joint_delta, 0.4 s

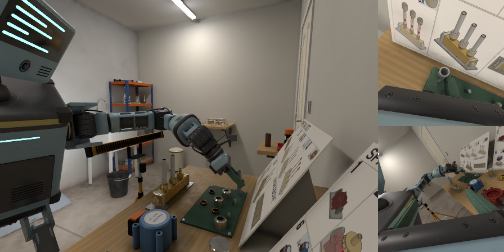R joints 72 28 0 121 -67 80 1, 426 -140 277, 0 100 -7, 92 -3 -39, 110. L joints 132 72 -108 93 -125 57 63, 627 545 49, 60 32 -73, 47 -88 0, 15. Torso joints 346. Camera 901 -47 324, -65 75 -13, 76 65 0

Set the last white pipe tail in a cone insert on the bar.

R500500500500500500500500 L541537534571517578484494
